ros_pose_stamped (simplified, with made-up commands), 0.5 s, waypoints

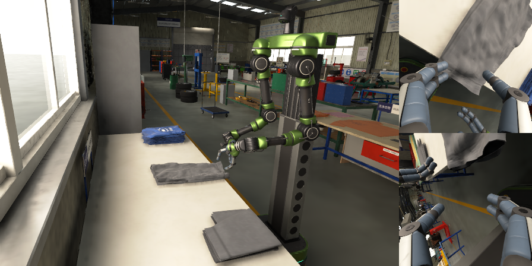R 302 -64 74, 18 77 -61, -5 -61 -79, 80, tips 0 -49 146, 12 48 147, -12 48 147. L 435 51 102, 38 -34 -86, 47 -73 50, 64, tips 0 41 146, 12 -40 147, -12 -40 147. Base. Camera 1069 1465 746, -30 -91 -28, -95 31 3
right_pose: {position: {x: 0.3019, y: -0.0639, z: 0.0736}, orientation: {x: -0.894, y: 0.064, z: -0.069, w: 0.438}}
right_gripper: {position: 0.0798}
right_thumb: {thumb_x: 0.0000, thumb_y: -0.0490, thumb_z: 0.1457}
right_index: {index_x: 0.0115, index_y: 0.0478, index_z: 0.1468}
right_middle: {middle_x: -0.0115, middle_y: 0.0479, middle_z: 0.1470}
left_pose: {position: {x: 0.4345, y: 0.0510, z: 0.1017}, orientation: {x: 0.920, y: 0.289, z: 0.137, w: 0.227}}
left_gripper: {position: 0.0638}
left_thumb: {thumb_x: 0.0000, thumb_y: 0.0411, thumb_z: 0.1458}
left_index: {index_x: 0.0115, index_y: -0.0398, index_z: 0.1468}
left_middle: {middle_x: -0.0115, middle_y: -0.0399, middle_z: 0.1467}
base: {forward: 0.0000, left: 0.0000, turn_left: 0.000}

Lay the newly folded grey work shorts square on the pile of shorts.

right_pose: {position: {x: 0.3554, y: -0.1033, z: 0.0535}, orientation: {x: -0.796, y: 0.268, z: -0.183, w: 0.510}}
right_gripper: {position: 0.0799}
right_thumb: {thumb_x: 0.0000, thumb_y: -0.0493, thumb_z: 0.1457}
right_index: {index_x: 0.0115, index_y: 0.0482, index_z: 0.1467}
right_middle: {middle_x: -0.0115, middle_y: 0.0483, middle_z: 0.1470}
left_pose: {position: {x: 0.3708, y: 0.0840, z: 0.0577}, orientation: {x: 0.803, y: 0.321, z: 0.201, w: 0.460}}
left_gripper: {position: 0.0644}
left_thumb: {thumb_x: 0.0000, thumb_y: 0.0413, thumb_z: 0.1458}
left_index: {index_x: 0.0115, index_y: -0.0401, index_z: 0.1468}
left_middle: {middle_x: -0.0115, middle_y: -0.0402, middle_z: 0.1467}
base: {forward: 0.0001, left: 0.0001, turn_left: 0.000}
